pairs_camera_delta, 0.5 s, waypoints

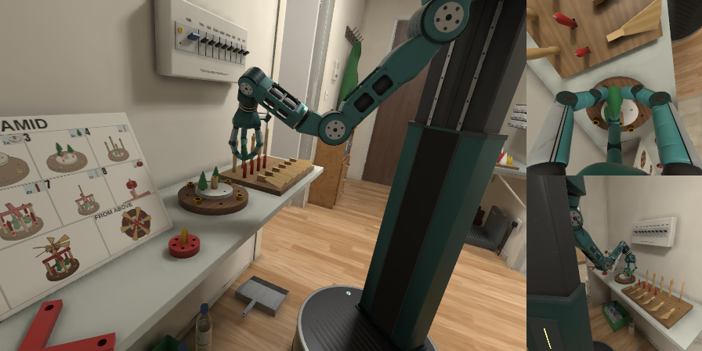R -64 -72 871, -9 94 34, 18 35 -92, 22, tips 0 -19 151, 17 10 151, -16 10 151. Base. Camera 1112, 9 -94 -32

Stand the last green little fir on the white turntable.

position x=-46 y=+48 z=-90 rotation rx=-0.3 ry=+1.8 rz=+0.2 grip=-15 thumb thumb_x=+0 thumb_y=+17 thumb_z=-9 index index_x=-22 index_y=-13 index_z=-14 middle middle_x=+23 middle_y=-13 middle_z=-14 | base forward=+0 left=+0 turn_left=+0.0
